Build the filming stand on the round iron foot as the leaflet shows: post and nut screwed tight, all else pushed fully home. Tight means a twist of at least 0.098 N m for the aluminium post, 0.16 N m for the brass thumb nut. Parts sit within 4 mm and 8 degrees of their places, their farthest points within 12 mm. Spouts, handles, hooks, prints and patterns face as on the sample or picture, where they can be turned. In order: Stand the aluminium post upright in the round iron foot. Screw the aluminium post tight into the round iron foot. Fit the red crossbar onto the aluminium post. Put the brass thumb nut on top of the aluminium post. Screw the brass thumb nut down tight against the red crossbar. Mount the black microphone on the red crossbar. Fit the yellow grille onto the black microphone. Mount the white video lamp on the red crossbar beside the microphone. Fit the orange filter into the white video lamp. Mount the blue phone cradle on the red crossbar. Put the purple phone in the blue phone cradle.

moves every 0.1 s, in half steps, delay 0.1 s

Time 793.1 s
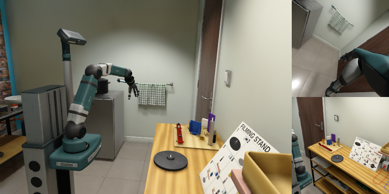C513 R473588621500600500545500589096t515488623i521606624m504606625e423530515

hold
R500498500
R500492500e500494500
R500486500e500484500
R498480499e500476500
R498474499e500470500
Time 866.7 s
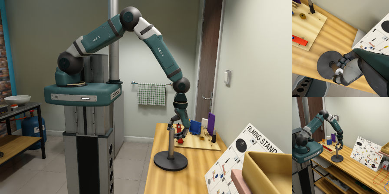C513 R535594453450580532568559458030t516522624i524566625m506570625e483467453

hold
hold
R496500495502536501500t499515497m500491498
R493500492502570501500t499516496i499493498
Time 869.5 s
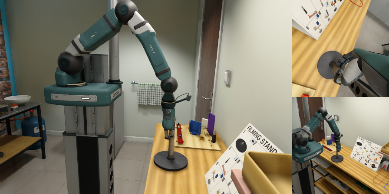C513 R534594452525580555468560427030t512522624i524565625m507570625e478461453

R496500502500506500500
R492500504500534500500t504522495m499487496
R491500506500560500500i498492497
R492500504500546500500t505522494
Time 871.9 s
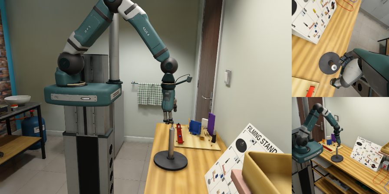C513 R533573452530580553462560430055t515511624i524582625m507582626e466448455

B495500499
B486500499
B475500498
B464500498
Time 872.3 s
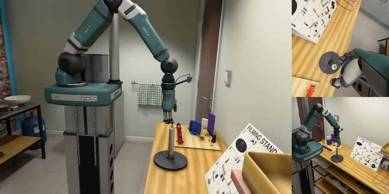C513 R533573454530580553462561430055t515511624i524582625m507582626e466448457

B454500498
B447500497
B441500496
B436500496
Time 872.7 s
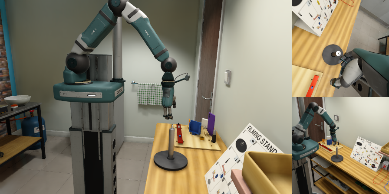C513 R535573472530580552461560430055t515511624i524582625m507582626e468448475

B433500496
B432500495
B433500495
B435500496
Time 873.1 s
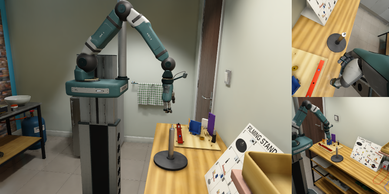C513 R538573499531580552460560431055t515511624i524582625m507582626e471448503

B440500496
B446500496
B454500497
B463500498
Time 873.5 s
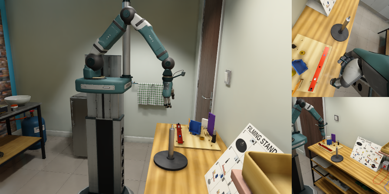C513 R540573524531580552459560431055t515511624i524582625m507582626e473448528

B474500498
B484500499
hold
hold
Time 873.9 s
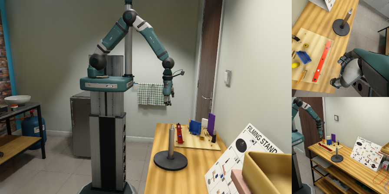C513 R542573535531580551459560431055t515511624i524582625m507582626e475448540

hold
hold
hold
R510518497497474490500t500501500
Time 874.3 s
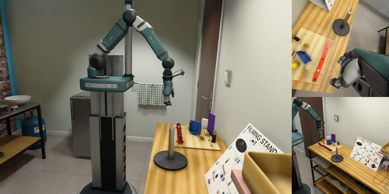C513 R542573535531580551459560432055t515511624i524582625m507582626e475448540

R518536493495448484500
R523542493492438481500
R524540495489438479500
R522540497486438479500
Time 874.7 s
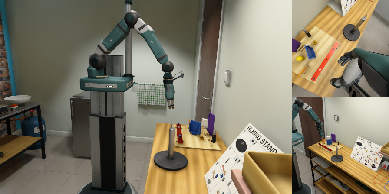C513 R545579534522579557487560421055t515512624i524582625m507582626e478452538

R521540496485438481500
R522538494482440481500
R522538497479440481500
R520538500478440483500
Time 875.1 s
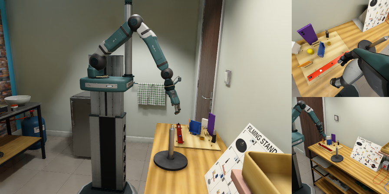C513 R549588533507584554533549419055t515512624i524582625m507582626e484457537

R517536501475440483500
R517536501474442485500
R519536502471442485500
R519536502469444484500
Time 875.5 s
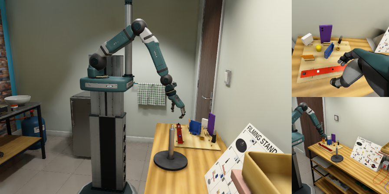C513 R553596533497592539570530436055t515512624i524582625m507582626e489463536

R518538503468444486500
R515540504467446484500
R514546505467448484500
R509558504473460489500
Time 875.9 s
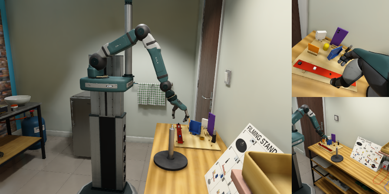C513 R557604532496599514594509466055t515512624i524582625m507582626e494471537

R508566503480474493500
R504544501491486496500
R500516500
hold
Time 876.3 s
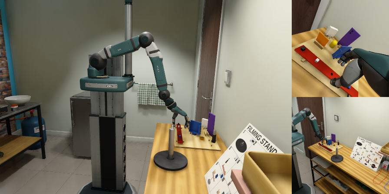C513 R559616532500600499599500487055t515512624i524582625m507582626e499481537

R497498500500500500500
R500502500t500505500i500495500m500495500
R501520498
R500536497t500505500i500495500m500495500
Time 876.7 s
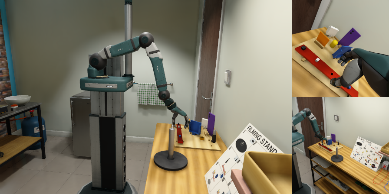C513 R559616532500600498599500487052t515513624i524581625m507581626e499481537

R498540499t500504500i500496500m500496500
R500536500t500502500i500498500m500498500
R499526502t500507499i499496499m500496499
R500516500t500502500i500498500m500498500
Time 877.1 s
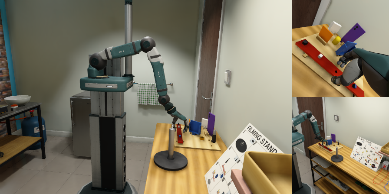C513 R559624532500600498599500487041t515518624i524575625m507575626e502488537

R498508499t500507499i500495500m500495499
Rt500498500i500501500m500501500
hold
Rt500496501
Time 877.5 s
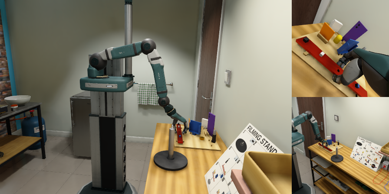C513 R559627532500600498599500487033t515523624i524571625m507571625e503490537

hold
hold
Rt500506500i500496500m500496500
hold
Rt500506499i500496500m500495500
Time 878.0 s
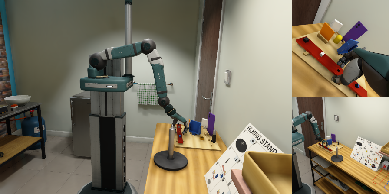C513 R559627532500600498599500487035t515522625i524572625m507572625e502490537

Rt500505500i500496500m500496500
Rt500499500i500496500m500496500
Ri500496500m500498500
Rt500504499i500501500
Rt501512498i500499500m500497499
